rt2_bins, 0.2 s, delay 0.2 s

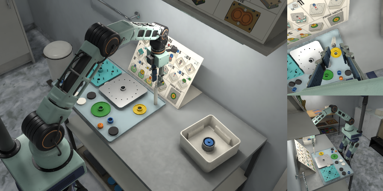R 637 75 184, 0 0 -100, -13 -99 0, 34. Base. Camera -137 -694 1205, 46 52 -72, 74 -67 -1

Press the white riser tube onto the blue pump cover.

0 128 128 128 127 128 128 193 128 128 128
